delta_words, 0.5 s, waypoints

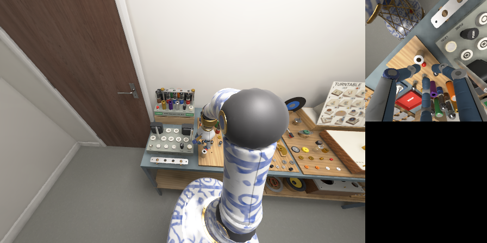R 122 611 379, 1 100 0, -26 0 96, 28, tips 0 -22 147, 19 11 147, -19 11 146. Base. Head 3 48. Camera 1613, 0 74 67, 100 0 0

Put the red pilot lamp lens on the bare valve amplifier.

R right 22 down 29 away 15 ccw 29 open 1t500500500i500500500m500500500 B500500500
